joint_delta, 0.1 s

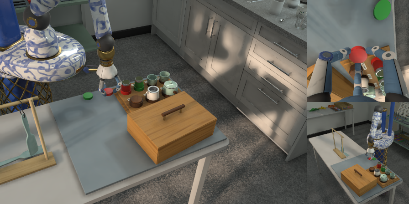R joints -18 34 -16 133 31 17 -115, 389 21 110, 0 0 -100, 0 100 0, 42, tips 0 -28 147, 26 15 147, -26 15 146. Torso joints 590. Base. Camera 997 -916 979, -28 71 -64, 91 42 6

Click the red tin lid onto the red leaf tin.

R393506473457488544602485t500509497i489493496m511494496 B500500500
